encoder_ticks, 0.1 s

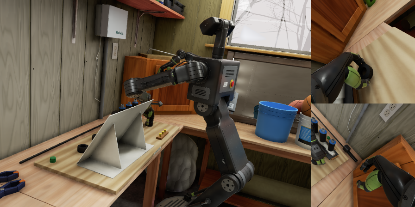R joints 86 57 -73 105 82 -68 15, 517 -207 330, 0 0 -100, 83 56 0, 35, tips 15 22 124, 24 72 126, 6 72 126, -10 40 66, -22 39 60. L joints 65 31 -99 94 66 -33 -1, 435 13 40, 0 0 -100, -36 93 0, 46, tips 15 -17 124, 23 -78 125, 6 -78 125, -9 -40 62, -20 -39 56. Torso joints 457. Base. Camera -572 1315 584, 58 -78 -24, -78 -62 12
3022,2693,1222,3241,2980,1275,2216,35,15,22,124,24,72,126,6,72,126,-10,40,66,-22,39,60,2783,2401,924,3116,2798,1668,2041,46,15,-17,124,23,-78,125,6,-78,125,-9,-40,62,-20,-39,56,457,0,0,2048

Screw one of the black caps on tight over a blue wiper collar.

3022,2693,1222,3241,2980,1275,2216,34,15,22,124,24,72,126,6,72,126,-10,40,66,-21,39,59,2783,2401,924,3116,2798,1668,2041,31,16,-33,122,23,-69,124,6,-71,124,-9,-40,59,-20,-39,54,457,0,0,2048
